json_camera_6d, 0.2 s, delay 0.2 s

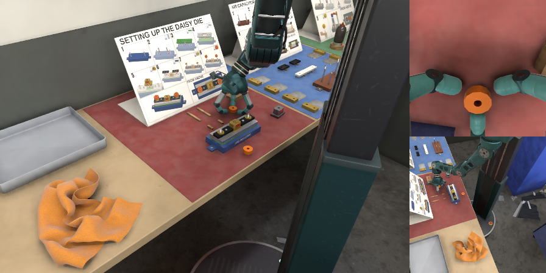R 101 -90 1230, -3 80 60, 90 -24 36, 42, tips 0 -29 137, 25 15 136, -25 14 136. Base. Camera 656, 3 -80 -59
{"arm": {"position": [0.101, -0.090, 1.230], "rotation": [-0.427, -0.548, 0.719, 0.904, -0.235, 0.357], "gripper": 0.042, "thumb": [0.000, -0.029, 0.137], "index": [0.025, 0.015, 0.136], "middle": [-0.025, 0.014, 0.136]}, "base": [0.000, 0.000, 0.000]}

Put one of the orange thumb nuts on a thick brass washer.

{"arm": {"position": [0.101, -0.090, 1.230], "rotation": [-0.427, -0.549, 0.719, 0.904, -0.235, 0.357], "gripper": 0.020, "thumb": [0.000, -0.018, 0.137], "index": [0.017, 0.009, 0.136], "middle": [-0.016, 0.009, 0.136]}, "base": [0.000, 0.000, 0.000]}
